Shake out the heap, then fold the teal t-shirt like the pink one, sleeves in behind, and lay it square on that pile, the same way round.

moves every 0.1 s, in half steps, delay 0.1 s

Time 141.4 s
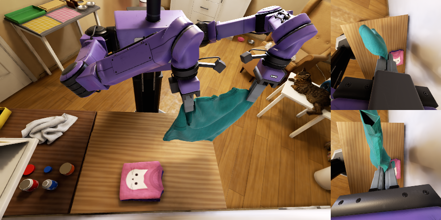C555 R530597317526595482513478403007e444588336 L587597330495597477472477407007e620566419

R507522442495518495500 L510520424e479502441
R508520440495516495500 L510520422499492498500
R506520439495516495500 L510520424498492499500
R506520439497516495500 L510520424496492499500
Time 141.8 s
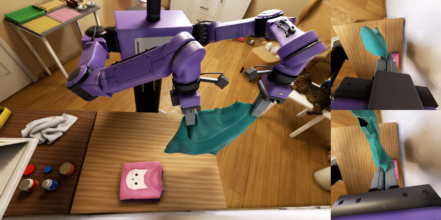C555 R531601307527594477502476403007e446592335 L589601317497597477475477406007e616566410

R505522441497516495500 L510520424496492499500
R507520442498518493500e516520502 L510520424e466510439
R507520442496518493500e516520502 L512520424499492498500e463514436
R506520439495518495500e516516502 L510520424
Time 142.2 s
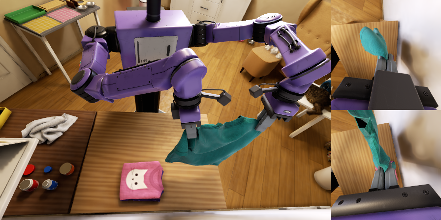C555 R532604297527593473492475404007e448595335 L590604305498597476479476405007e610566400

R508522440495516495500e516510502 L510520422498492499500
R505520441497516495500e520510503 L509520426498492499500
R505518452497514495500 L509518436
R504512462497512497500 L505514450
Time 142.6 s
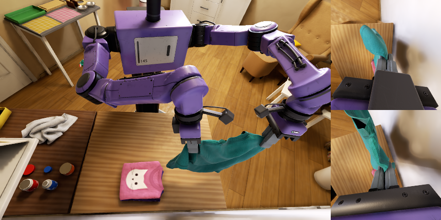C555 R533608287527591469482473405007e451597336 L592608292499597476483476404007e603569389

R502506478 L504508470498498499500
hold
L501498498498498499500
hold
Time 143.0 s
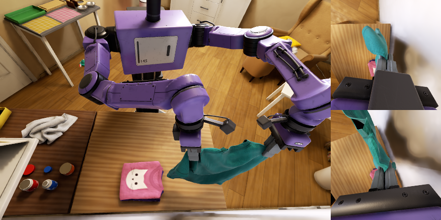C555 R533610283526591467478472406007e453598336 L592610287500597475484476404007e597571383

hold
R500500500
hold
hold
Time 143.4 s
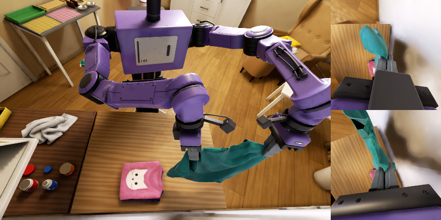C555 R533609283526591467478472406007e452598336 L592610287500597475484475404007e597571383

hold
hold
hold
hold
